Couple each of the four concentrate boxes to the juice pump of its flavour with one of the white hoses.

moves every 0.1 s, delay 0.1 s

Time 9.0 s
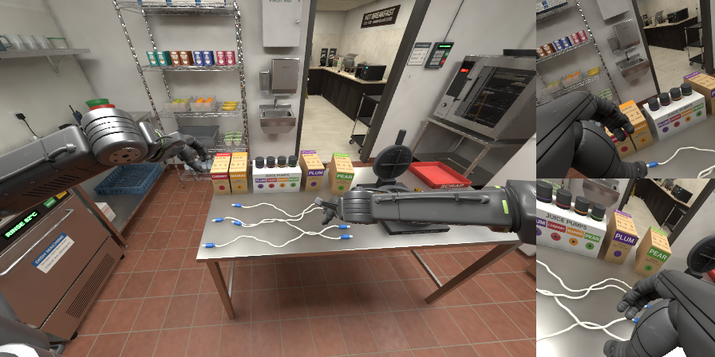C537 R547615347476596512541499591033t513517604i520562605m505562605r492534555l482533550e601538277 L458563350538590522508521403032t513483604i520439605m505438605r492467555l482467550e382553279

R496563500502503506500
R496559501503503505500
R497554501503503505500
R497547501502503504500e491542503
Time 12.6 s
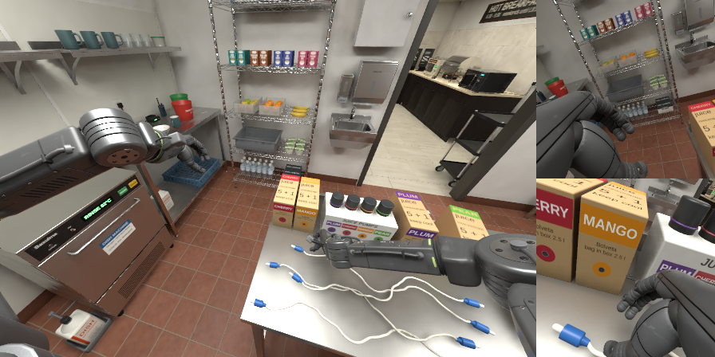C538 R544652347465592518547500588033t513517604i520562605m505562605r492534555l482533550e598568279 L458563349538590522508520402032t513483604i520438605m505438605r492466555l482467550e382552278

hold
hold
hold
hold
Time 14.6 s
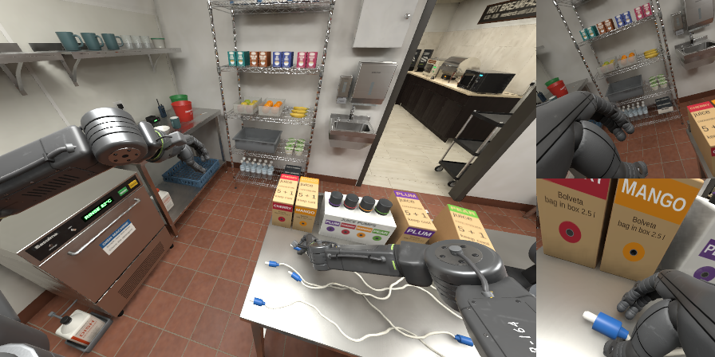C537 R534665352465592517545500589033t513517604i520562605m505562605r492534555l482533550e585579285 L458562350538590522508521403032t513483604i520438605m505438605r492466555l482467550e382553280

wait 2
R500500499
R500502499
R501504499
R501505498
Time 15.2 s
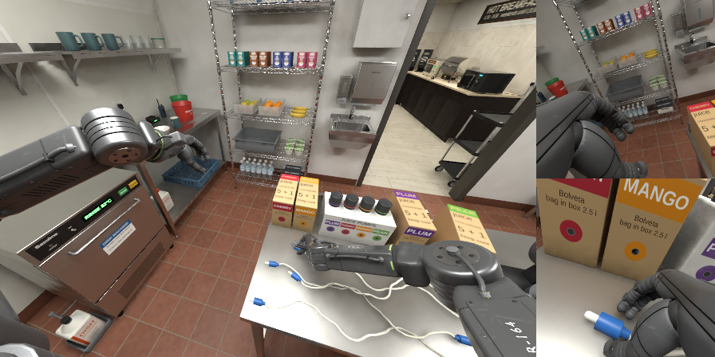C537 R534665352465592518546500589033t513517604i520562605m505562605r492534555l482533550e584579285 L458562350538590522508521403032t513483604i520438605m505438605r492466555l482467550e382553280

R501505498
R501499498
hold
hold
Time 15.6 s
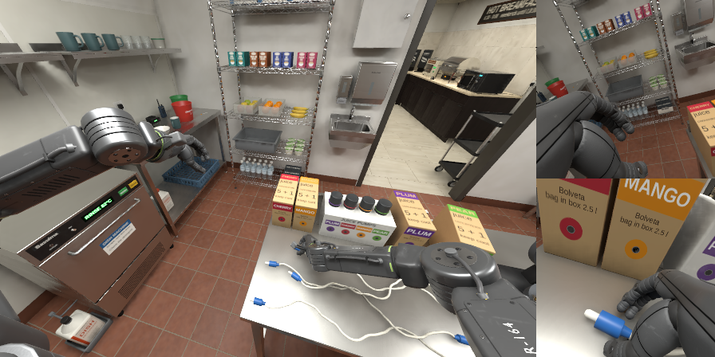C537 R534666353465592518545500589033t513517604i520562605m506562605r492534555l482533550e584580285 L458562350538590522508521403032t513483604i520438605m505438605r492466555l482467550e382553280

hold
hold
hold
Rt500504500i500497500m500496500
Rt500510500i500491500m500490500
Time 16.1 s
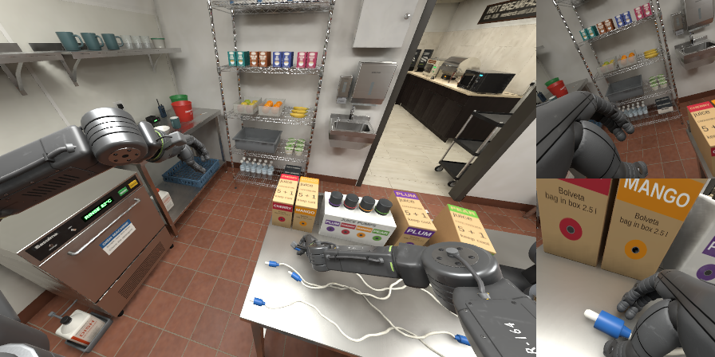C537 R534666352465592518545500589033t513517604i520562605m505562605r492534555l482533550e585580285 L458562350538590522508521403032t513483604i520438605m505438605r492466555l482467550e382553280

Rt500512500i500489500m500488500
Ri500491500m500492500
Rt500504499i500498499m500498499l501500499
Rt501509497i499497498m500498498r500500498l501500498
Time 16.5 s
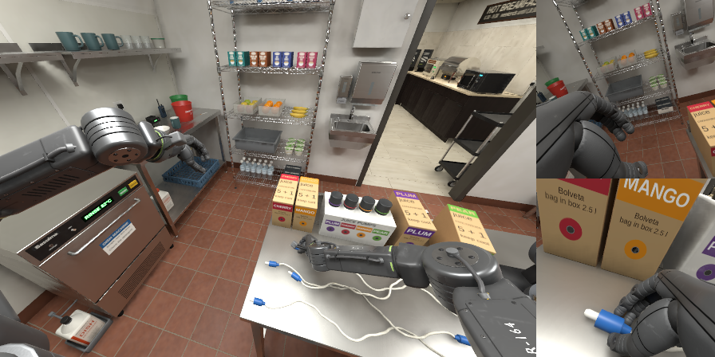C537 R534666352465592518546500589015t512525605i520554606m505552606r492534555l482533550e585580285 L458562350538590522508521403032t513483604i520438605m505438605r492466555l482467550e382553280

R500497499t502511496i499496498m500497498
R500487499499502501500i499495498r500500497l501500498
R503477498498505504500t501511497i499492498m499494498l501500498
R509469496497510507500t501510497r500500498
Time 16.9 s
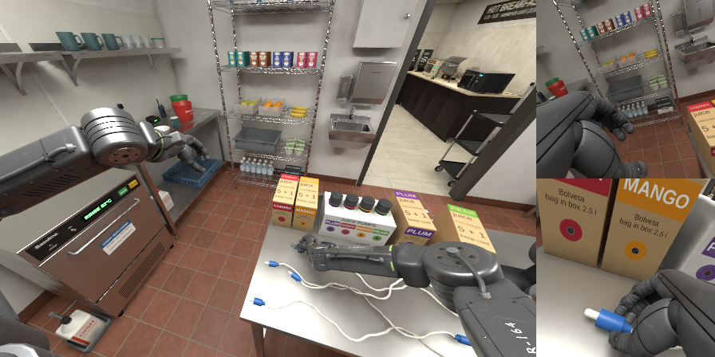C537 R534665352465592518546501589013t513527604i520555605m506552605r492534553l483533548e585579285 L458562350538590522508521403032t513483604i520438605m505438605r492466555l482467550e382553279

R516469494495514510500r500500498l500500498e521479495
R525476492494517511500t502513496i499492498m500495498r500500498l500500498e524482491
R532485491494517512500t502515495i499491498r500500498e526487487
R537492489494518512500i499491497m500494497r500500498l500500498
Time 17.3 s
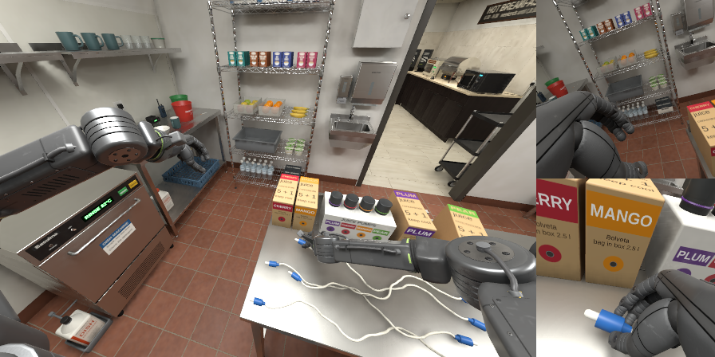C537 R538655351459589519558510581013t512527604i520554605m505551605r492533551l483533546e592573283 L458562350538590522508521403032t513483604i520438605m505438605r492466555l482467550e382553280

R539497488494518512500r500500498
R539499488494518512500t502516495i498490497r500501498l500501499
R539500488494518512500l500501499e523498481
R539500488493518513500e521496482
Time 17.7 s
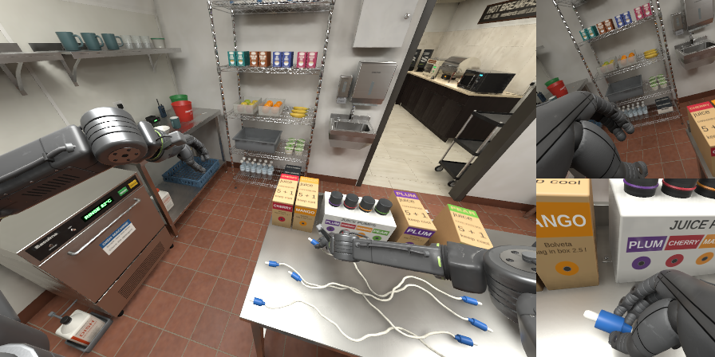C537 R550653348451584522571524566012t512527604i520553605m505551604r492534549l482533544e601571277 L458562350538590522508521403032t513483604i520438605m505438605r492466555l482467550e382553280

R539500487493518512500e521496480
R539500487494518512500e519497481
R539500487494518512500r500501499l500501499
R540500488494518512500
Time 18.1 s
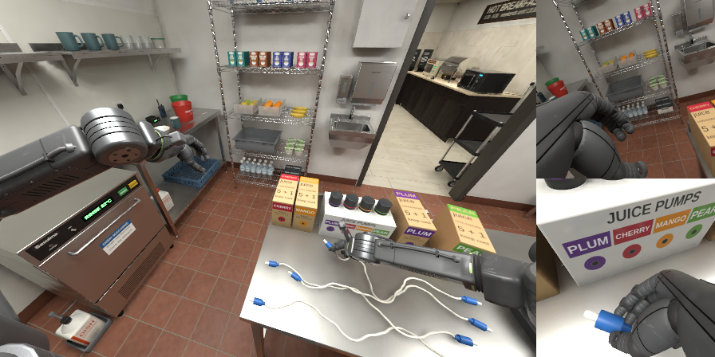C537 R563653344444578527579540547012t512527604i519553605m505551604r492534548l482534544e609570270 L458562350538590522508521403032t513483604i520438605m505438605r492466555l482467550e382553280

R539500488494518512500
R539500488494518512500
R539500487494518512500
R539500487493518512500e512495483
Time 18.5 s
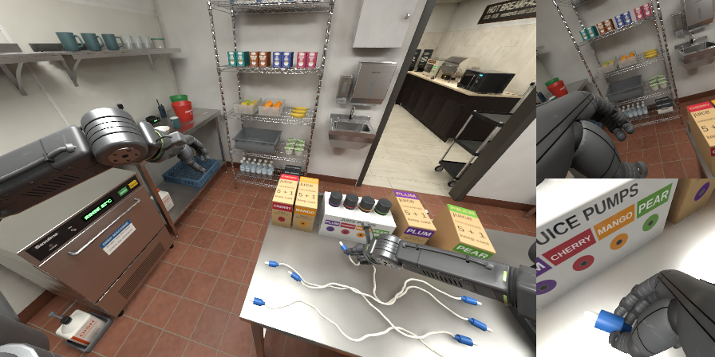C537 R576653340440572535580554527012t512527604i519553605m505551604r492535547l482535543e615570263 L458562350538590522508521403032t513483604i520438605m505438605r492466555l482467550e381553280

R539500487493518512500e511495484
R538499488494518512500e510496484
R538500488494518512500e509499484
R537500488494518512500e508500485
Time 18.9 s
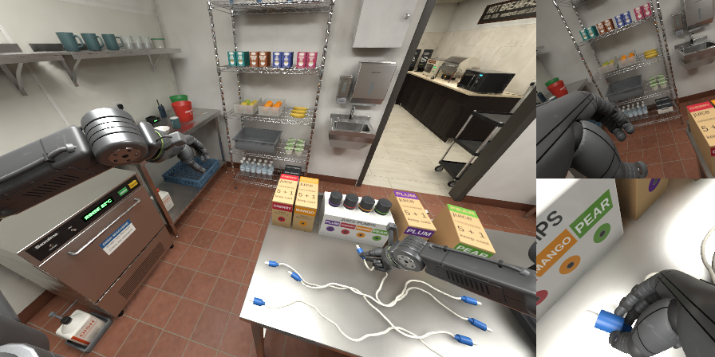C537 R589653337438566542574567505012t512527604i519553605m505551604r492535547l482535543e619568256 L458562350538590522508521403032t513483604i520438605m505438605r492466555l482467550e381553280

R537501491494518512500
R534501499494517512500
R529502508495516511500
R520503516496512508500
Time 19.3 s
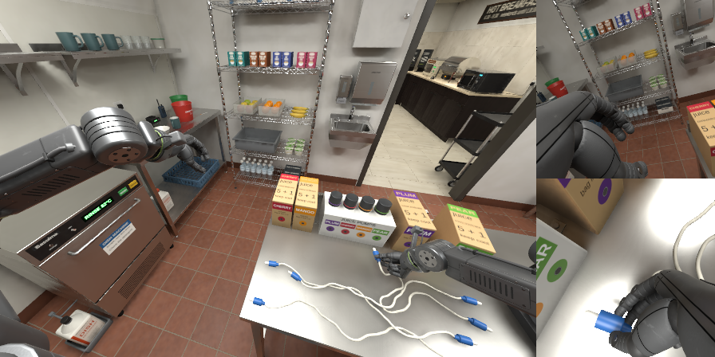C537 R602653334439560551563576485012t512527604i519553605m505551604r492535547l482535543e621569252 L458562350538590522508521403032t513483604i520438605m505438605r492466555l482467550e381553280

R511503519497508505500
R505502513
R501500506500502501500
Rt502516494i499489496m500494498r499501500
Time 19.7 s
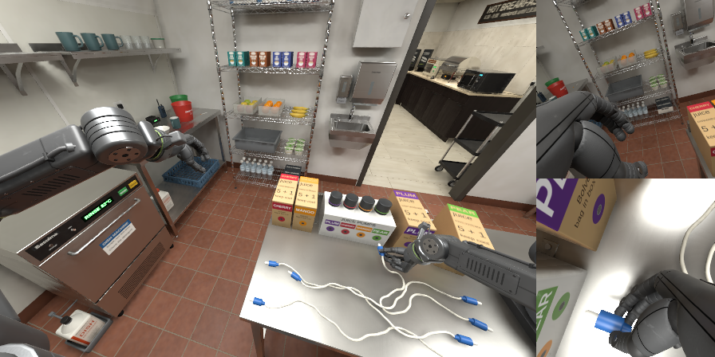C537 R607654340440558555555580475012t512527604i519553605m505551604r492535547l482535543e618572256 L458562350538590522508521403032t513483604i520438605m505438605r492466555l482467550e381553280

hold
hold
hold
R500501506500502500500
